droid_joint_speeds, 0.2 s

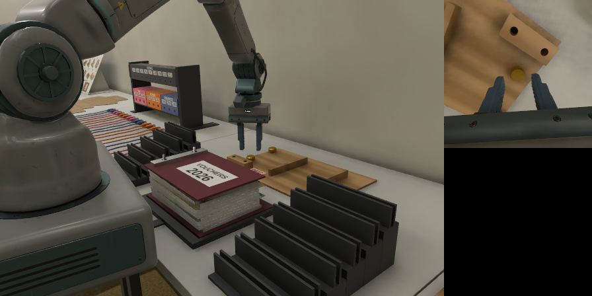R joints -27 57 6 80 -8 43 -10, 583 308 53, 0 0 -100, -72 70 0, 38. Torso joints 560. Base. Camera 73 -509 364, 43 85 -31, 88 -47 -5

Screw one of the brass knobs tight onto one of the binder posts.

[0.28, 0.07, 0.45, -0.04, -0.55, 0.08, -1.55, 0.66, 0.000, 0.000, 0.000, 0.00]
